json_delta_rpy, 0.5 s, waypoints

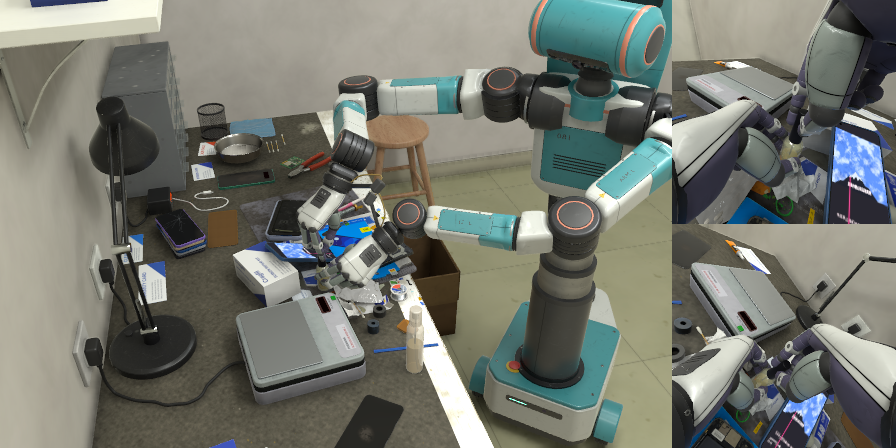R 548 -405 100, 0 0 -100, 94 -33 0, 0, tips 14 44 119, 29 59 122, 5 48 117, -8 29 65, -17 31 57. L 556 -397 45, 9 -76 -64, -99 -12 0, 21, tips 18 -26 122, 24 -63 123, 6 -61 123, -8 -29 65, -17 -31 57. Camera 1482 227 909, -70 -45 -55, -51 86 -5

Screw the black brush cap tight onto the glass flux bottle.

{"right": {"position": {"x": 0.9, "y": 2.4, "z": 1.1}, "rotation": {"roll": 0.0, "pitch": -0.1, "yaw": -33.6}, "thumb": {"thumb_x": 8.7, "thumb_y": 40.5, "thumb_z": -28.1}, "index": {"index_x": -10.2, "index_y": -25.8, "index_z": -10.9}, "middle": {"middle_x": -1.2, "middle_y": -17.6, "middle_z": -9.5}, "ring": {"ring_x": 0.0, "ring_y": -0.2, "ring_z": -1.0}, "little": {"little_x": 0.6, "little_y": 0.1, "little_z": 1.1}}, "left": {"position": {"x": 0.1, "y": -0.5, "z": -0.6}, "grip": 0.06, "thumb": {"thumb_x": 4.1, "thumb_y": -45.4, "thumb_z": -25.1}, "index": {"index_x": -4.8, "index_y": 28.3, "index_z": -11.1}, "middle": {"middle_x": -0.7, "middle_y": 21.9, "middle_z": -11.9}, "ring": {"ring_x": -0.9, "ring_y": -0.7, "ring_z": -0.7}, "little": {"little_x": 0.9, "little_y": -0.1, "little_z": 0.5}}}
